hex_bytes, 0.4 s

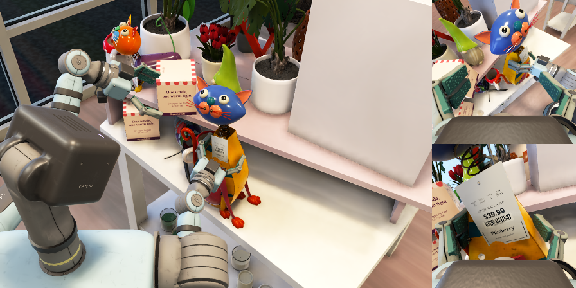R 53 868 911, 42 -1 91, 87 29 -40, 104. L -132 678 905, 79 57 25, 17 19 -97, 120. Camera 1101, 2 68 73, 100 -3 0

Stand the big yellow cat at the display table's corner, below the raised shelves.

7FA7F980081B7F97FB37A800800800800800800000
